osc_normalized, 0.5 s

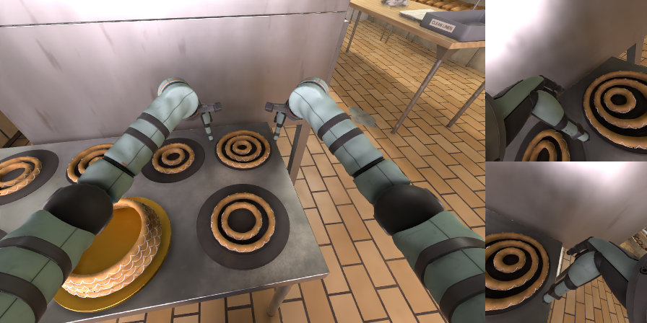R 745 -105 102, 4 26 -97, 99 -13 1, 59, tips 13 -11 103, 13 85 105, 5 37 62. L 746 101 101, 4 -26 -97, -99 -12 -1, 61, tips 13 11 103, 12 -89 104, 5 -37 62. Base. Head 0 33. Camera 205 0 517, 69 0 -72, 0 -100 0

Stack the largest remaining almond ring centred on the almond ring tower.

[-0.005, 0.037, -0.295, 0.000, 0.000, 0.000, -0.29, 0.005, 0.022, 0.005, 0.000, -0.035, 0.012, 0.000, 0.000, 0.000, -0.004, -0.035, -0.293, 0.000, 0.000, 0.000, -0.30, 0.001, -0.034, 0.006, 0.002, 0.031, 0.007, 0.000, 0.000, 0.000, 0.000, 0.000, 0.000, 0.000, 0.000]
